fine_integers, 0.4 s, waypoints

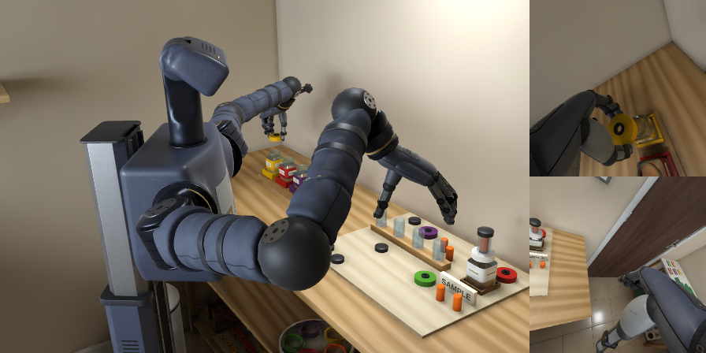R 486 -148 390, 0 0 -100, 100 0 0, 96, tips 15 -12 123, 21 106 124, 4 106 125, -13 107 122, -28 104 102. L 128 890 183, 1 -1 -100, 74 -67 1, 47, tips 15 -14 124, 24 -76 125, 7 -76 125, -10 -42 56, -22 -42 51. Base. Camera 360 -1087 857, -13 91 -39, 99 12 -5
48610,-14841,38974,-22217,-22208,-8,9600,1495,-1204,12306,2111,10564,12424,395,10632,12533,-1254,10667,12163,-2814,10435,10223,12837,88995,18316,28578,12661,-7,4727,1524,-1409,12417,2378,-7622,12509,653,-7650,12503,-1008,-4249,5605,-2197,-4162,5072,0,0,0

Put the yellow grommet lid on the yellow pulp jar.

48633,-14855,38986,-22215,-22207,2,9600,1492,-1200,12307,2113,10562,12425,393,10631,12533,-1256,10666,12164,-2816,10434,10224,11534,90824,13749,27709,14834,-10,3246,1624,-4408,11817,2199,-6080,12210,618,-6110,12084,-1054,-4197,5667,-2130,-4178,5140,-6,0,-1
